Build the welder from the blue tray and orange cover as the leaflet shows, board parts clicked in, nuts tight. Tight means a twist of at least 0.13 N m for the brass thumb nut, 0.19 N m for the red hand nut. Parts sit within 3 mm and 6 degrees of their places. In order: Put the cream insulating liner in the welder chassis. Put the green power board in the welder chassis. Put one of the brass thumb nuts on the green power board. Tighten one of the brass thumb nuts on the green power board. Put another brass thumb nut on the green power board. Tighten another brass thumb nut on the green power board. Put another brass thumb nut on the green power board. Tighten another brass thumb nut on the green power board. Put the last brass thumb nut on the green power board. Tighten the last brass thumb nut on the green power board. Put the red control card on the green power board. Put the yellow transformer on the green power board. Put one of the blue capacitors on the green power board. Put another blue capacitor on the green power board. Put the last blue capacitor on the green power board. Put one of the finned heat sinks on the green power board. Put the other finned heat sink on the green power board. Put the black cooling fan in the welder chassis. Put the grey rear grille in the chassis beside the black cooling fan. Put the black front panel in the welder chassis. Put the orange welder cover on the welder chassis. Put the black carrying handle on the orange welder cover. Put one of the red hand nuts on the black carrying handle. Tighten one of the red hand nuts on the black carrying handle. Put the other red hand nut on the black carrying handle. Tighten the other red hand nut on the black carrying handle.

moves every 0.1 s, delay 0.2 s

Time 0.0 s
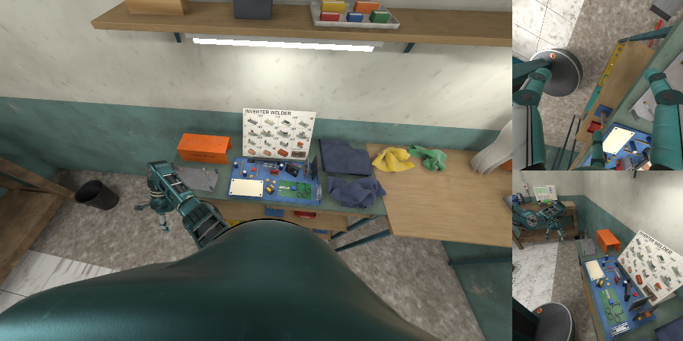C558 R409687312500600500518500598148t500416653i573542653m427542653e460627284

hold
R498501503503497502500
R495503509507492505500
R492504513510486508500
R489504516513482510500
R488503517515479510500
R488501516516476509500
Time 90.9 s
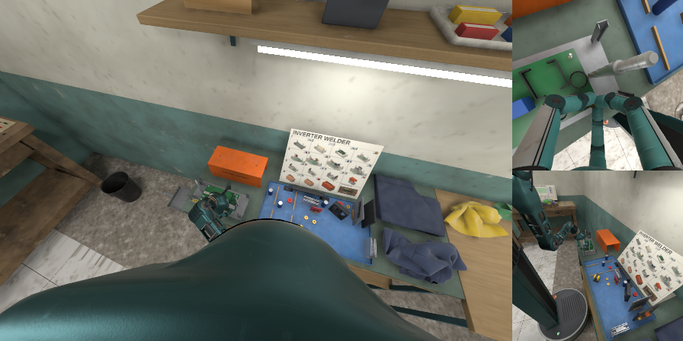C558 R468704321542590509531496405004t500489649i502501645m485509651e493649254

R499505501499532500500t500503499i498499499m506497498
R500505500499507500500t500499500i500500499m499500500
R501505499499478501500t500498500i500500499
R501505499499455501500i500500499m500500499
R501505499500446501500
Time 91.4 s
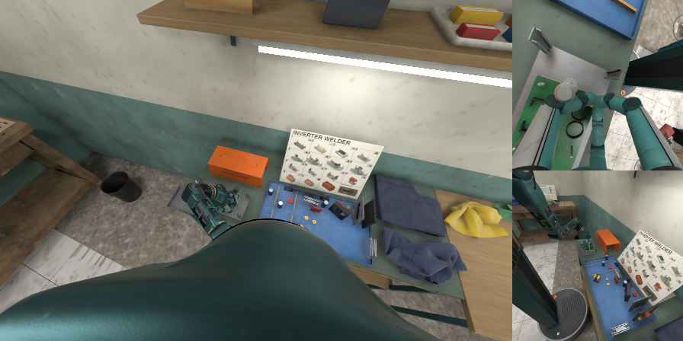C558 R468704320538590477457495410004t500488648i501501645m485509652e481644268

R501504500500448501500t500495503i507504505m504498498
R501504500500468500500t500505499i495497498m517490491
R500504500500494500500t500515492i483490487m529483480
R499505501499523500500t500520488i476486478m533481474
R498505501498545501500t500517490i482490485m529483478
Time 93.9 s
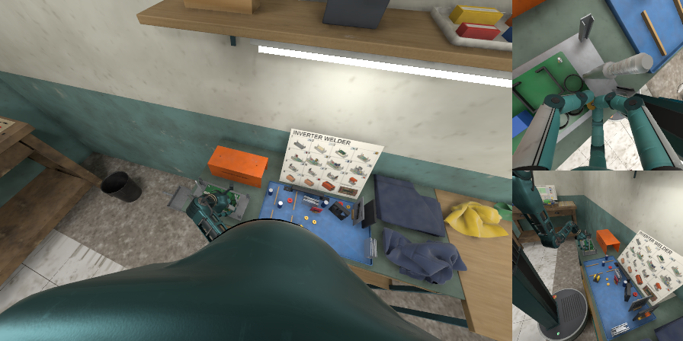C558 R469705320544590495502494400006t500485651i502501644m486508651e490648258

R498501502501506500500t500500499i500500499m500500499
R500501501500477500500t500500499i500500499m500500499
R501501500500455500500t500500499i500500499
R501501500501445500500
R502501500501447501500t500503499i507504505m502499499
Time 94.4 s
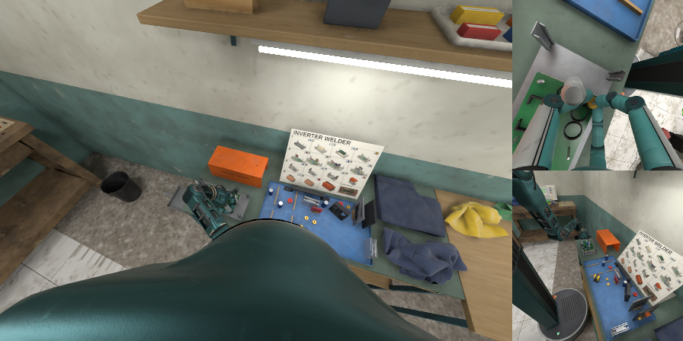C558 R468705320540590481469494405011t500482652i504502645m484509651e484645265

R502500500501468501500t500514494i494496498m516491492
R501501500500494500500t500524487i481489487m528484481
R500501501499522500500t500528482i474485478m533481474
R498502501500545500500t500525485i482490486m530483478
R497502501500555500500t500521488i487493490m525485483
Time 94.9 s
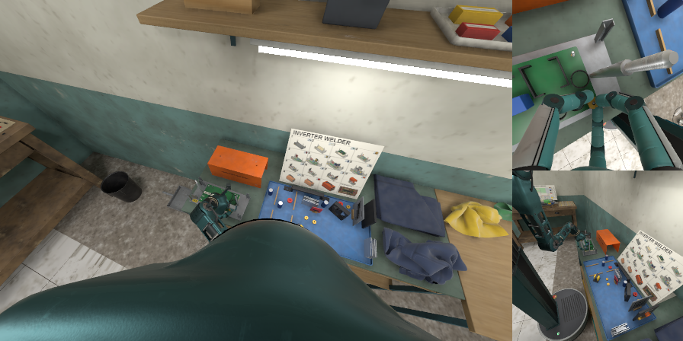C558 R469705321542590511535495407010t500484651i505503647m485509650e495649251

R497502502500552500500t500515492i492495494m518489489
R498502502500532500500t500505498i497498498m507496497
R499502501501507500500t500499500i500500499m499500500
R500502500501477500500i500500499
R501502500500454500500
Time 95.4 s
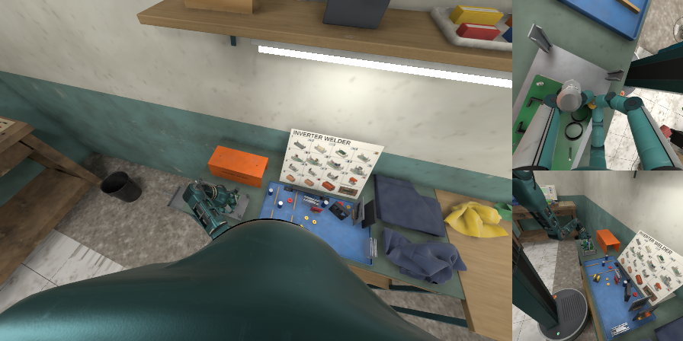C558 R468705320537590476456494410008t500484651i503502646m485509650e482643268

R501502500500445500500
R501501500501448500500t500503499i506504505m502499500
R501501500501468501500t500514494i494496498m516491492
R500501501500494501500t500524487i482490487m528484481
R499501501499522500500t500525485i478487482m529483479
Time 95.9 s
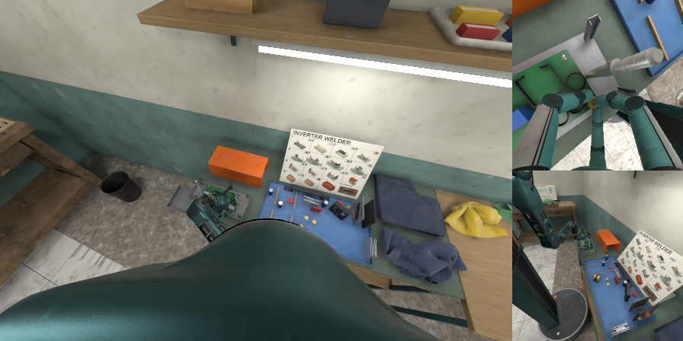C558 R469705321543590507528494404011t500482652i504502646m484509651e494649253

R498502500500545500500t500519488i487493490m524486484
R497502501500555500500t500517490i490494492m522487486
R496502502500553500500t500512494i494496496m516491491
R497502502500532500500t500504498i497499498m506497497
R498502501501506500500t500499500i499500500m499500500
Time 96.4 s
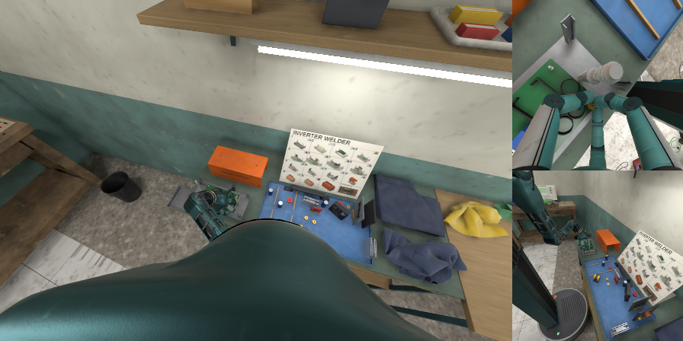C558 R469705321543590491492494400006t500485651i502501645m485509650e485646263

R499502500501477500500t500499500i500500499
R500502500500455500500
R501502500500445500500
R502501500501447501500t500502499i505503504m502499499
R501501500501468501500t500513494i493496497m515491492
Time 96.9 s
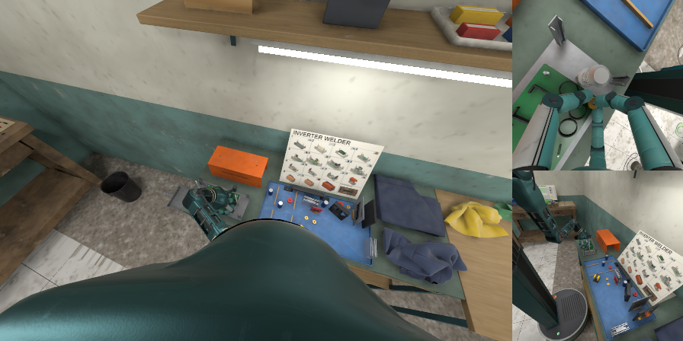C558 R468705320541590485478494403011t500482651i503502646m483510651e486646261

R500501501501494500500t500523487i482489487m527484482
R499502501500523500500t500523487i480488484
R498503501499545501500t500523487i481489485m528484481
R495503502500554501500t500519489i484491487m526485482
R495503503500552500500t500513493i489494492m519489489
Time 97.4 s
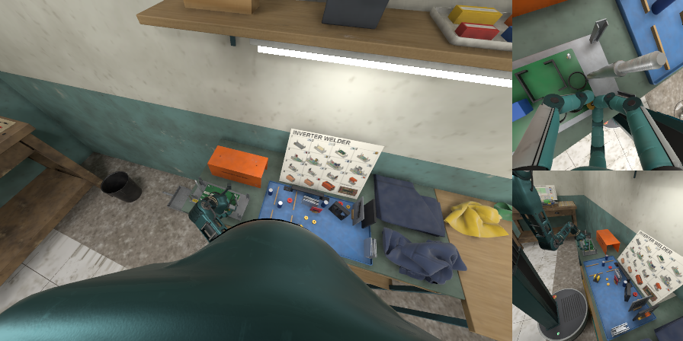C558 R469705321544590505522495403005t500486650i501500645m485509650e493649254

R496503503500532500500t500504498i496498497m507496497
R497503503500507500500t500499500i501500500m499500500
R498503502500478501500t500499500
R499503501500455501500
R499503501501445501500
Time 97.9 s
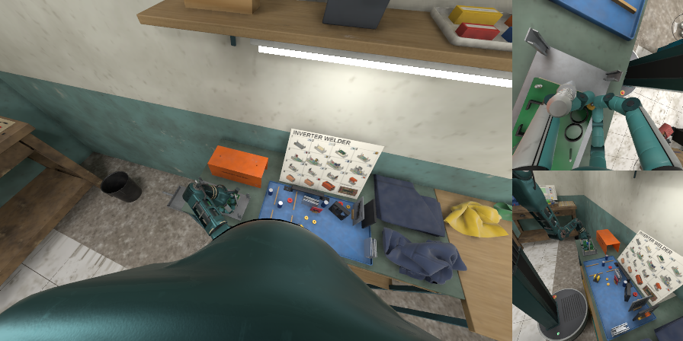C558 R468704320538590476457494410006t500486650i501501646m484509651e482644268

R499503501501447501500t500499501i506503505m502499500
R499502501501467501500t500510496i494497498m515492493
R498503501500494501500t500520489i483490487m526485483
R498504501499523500500t500523486i480488482m528484480
R496504501499545501500t500517490i484491487m524486484
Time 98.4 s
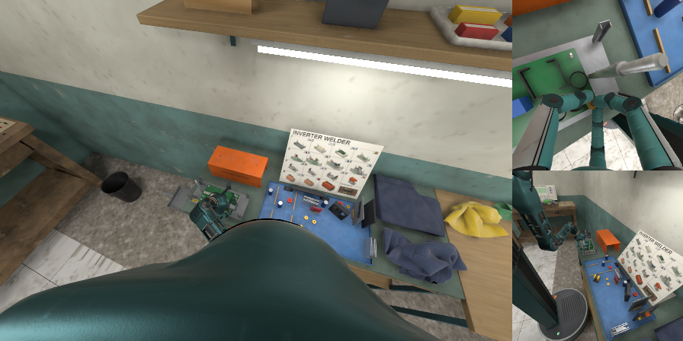C558 R469704322542590511536495407008t500484651i502501646m484509650e496649251

R495504502500554501500t500511494i489493491m520488487
R495504503500552500500t500510495i490494492m519489489
R496504503500532500500t500506497i496497496m514492492
Rt500498502i507504503m505497499
Rt500492504i516509506m498501502
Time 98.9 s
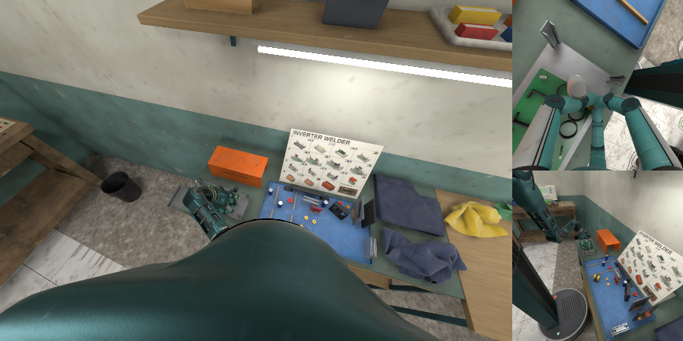C558 R468704320539590480463495407003t500489648i500500646m485509650e483644267

Rt500491504i516509507m498501502
Rt500490505m498501502
Rt500494503
R500502501500496500500t500499501m497502502
R501502501500476500500t500501499
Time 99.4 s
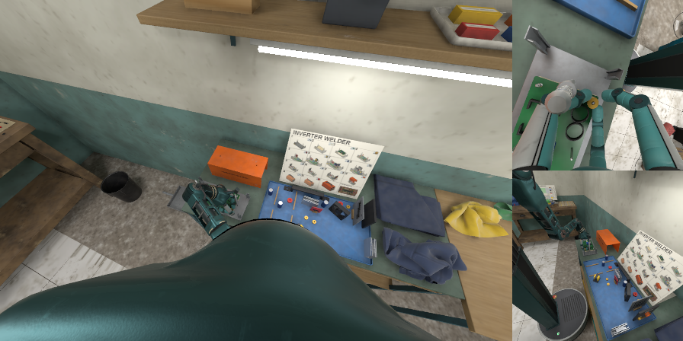C558 R468705320536590476455495411021t500480652i515509652m484509651e481643269

R501502500500455500500t500502499m495503502
R502502499500446500500
R503502499500448500500t500504500i498499500m497502502
R503502499501468500500t500507497i492495496m506496498
R503502499501493500500t500516492i480488488m519489490
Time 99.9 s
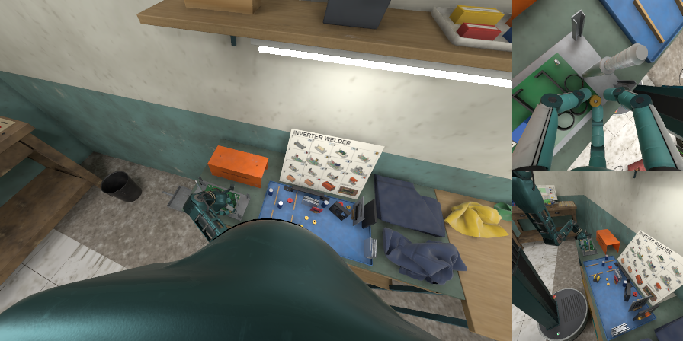C558 R468705321543590499509494401022t500479653i517510653m484509651e490648257

R501502501499522500500t500517490i478488485m522487486
R500502501499545500500t500513493i489493493m518490490
R500502501500555500500t500514493i493496496m518489489
R499502501500553499500t500511495i494497497m515491492
R500502500500533499500t500504498i498499499m505497498
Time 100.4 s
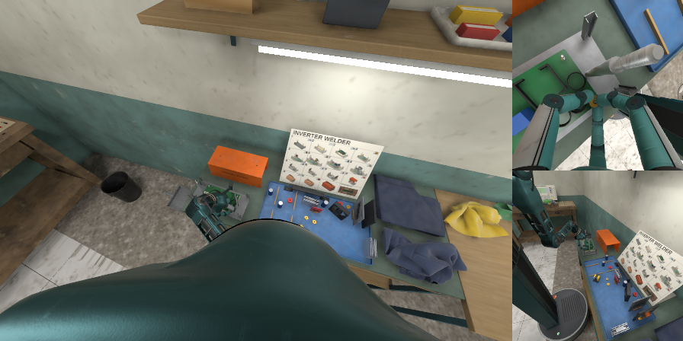C558 R468705321543590496503494400009t500484651i506503647m486508651e489647258

R500501499500507500500t500499500i500500499m499500500
R501502498500477500500i501500500
R502502498500454500500
R503501498501445500500
R504501499501448500500t500503499i504502504m503498499
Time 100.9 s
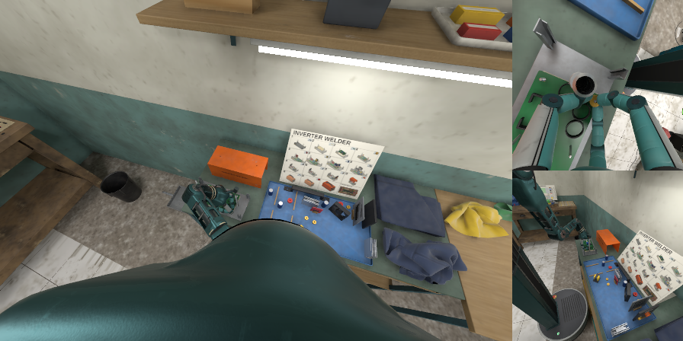C558 R467705320539590481469494405012t500482652i507504646m485508651e483645265

R503501500501468500500t500515493i491495496m518490490
R502502501500494500500t500522488i483490488m527485482
R500502501500523500500i480489485m526485482
R499502501500545500500t500522488m528484481
R499502501499555500500t500521488m527485481
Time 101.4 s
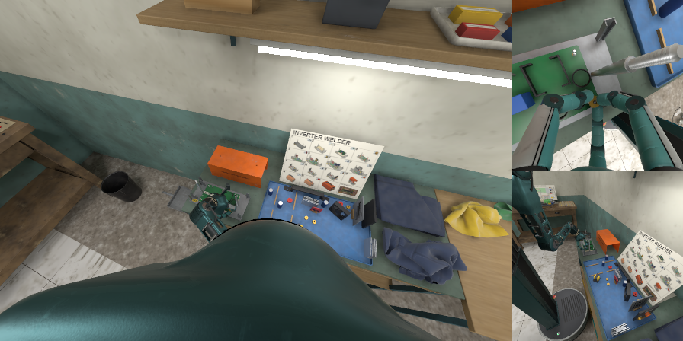C558 R468705321542590510534495406009t500484651i505503647m486508651e495649252

R499502501500553500500t500516492i487493491m520488488
R499502500500532499500t500505498i495497498m507496497
R499502500500506500500t500499500i501500500m499500500
R500502499501477500500
R501502498501455500500
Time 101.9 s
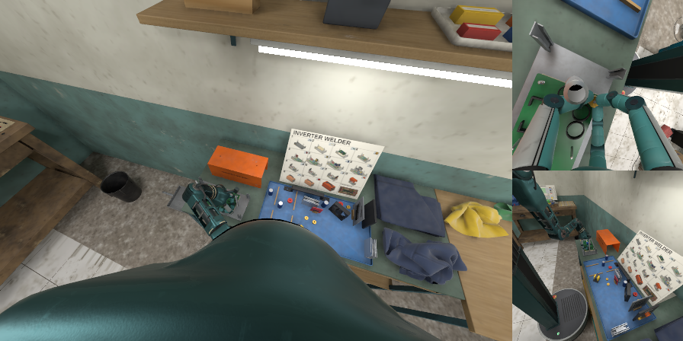C558 R468705320537590476456494410009t500484651i505503647m486508651e481643268

R502502498500446500500
R503502499500447500500t500503499i504503504m503499499
R503501500501467501500t500514493i492495496m516491491
R502502501501494501500t500524486i481489486m528484480
R501503501500523500500t500526484i477487481m531482476
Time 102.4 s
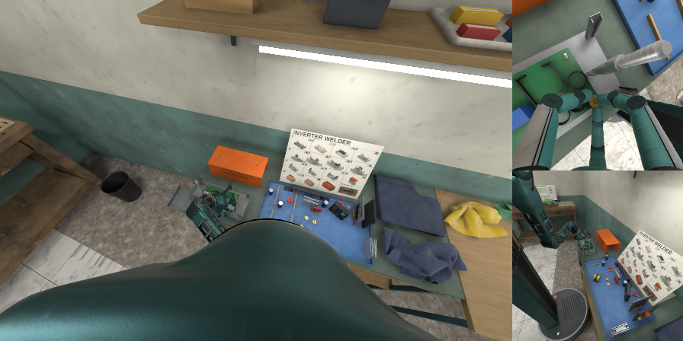C558 R468705321543590507528494404012t500482652i506504646m485509651e494649253

R499503501499545500500t500524486i479488483m529483478
R498503501499555500500t500522487i480489484m528484479
R498503501500553500500t500517491i485491489m522487486
R499503501500532500500t500506497i494497496m508495496
R499503500500507500500t500499500i500500499m499500500
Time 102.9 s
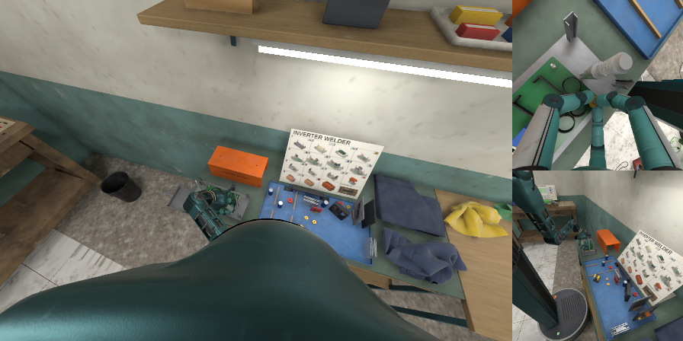C558 R468705321541590487481494402008t500484651i505503646m486508650e485646263

R500503499500478500500i500500499
R501503498500455500500i499500500
R502502498501445500500m501499500
R502502499501447501500t500503499i504502504m503498499
R502502500501468501500t500515492i490494494m519489489
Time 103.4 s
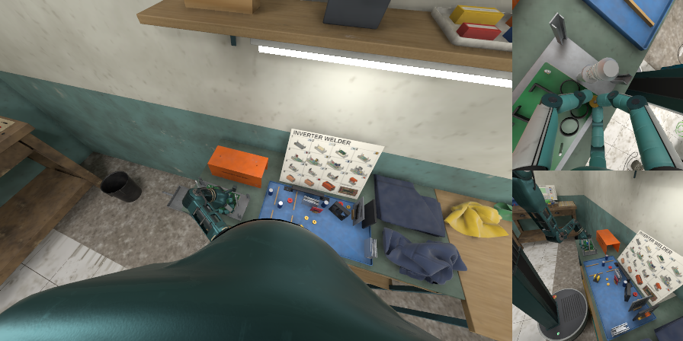C558 R468705321542590489488494401012t500482651i506504646m485509650e486646261

R502502501500493500500t500527484i477487482m531482476
R500503501499522500500t500529481i474485476m534480471
R499503501499545500500t500527483i475486477
R498504501500555500500t500525484i476486478m533481473
R498504501500553500500t500519489i481489484m526485482
